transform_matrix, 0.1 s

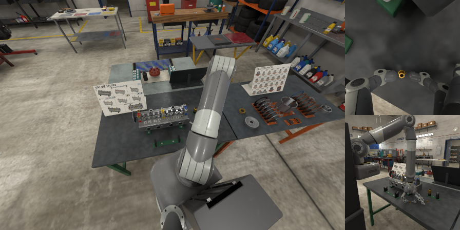R 323 -262 4, 0 0 -100, 37 -93 0, 24, tips 0 -25 158, 30 125 157, 0 23 160, -30 124 157. Base. Head -26 55. Camera 5 124 960, 52 -25 -82, -44 -90 0
matrix: 0.928 0.372 0.000 0.323 0.372 -0.928 -0.002 -0.262 0.000 0.002 -1.000 0.004; gripper: 0.024; thumb: 0.000 -0.025 0.158; index: 0.030 0.125 0.157; middle: 0.000 0.023 0.160; ring: -0.030 0.124 0.157
base: 0.000 0.000 0.000
head: -0.459 0.957

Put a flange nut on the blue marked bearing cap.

matrix: 0.928 0.373 0.001 0.323 0.373 -0.928 -0.002 -0.261 0.000 0.003 -1.000 0.002; gripper: 0.023; thumb: 0.000 -0.022 0.158; middle: 0.000 0.020 0.160
head: -0.457 0.958
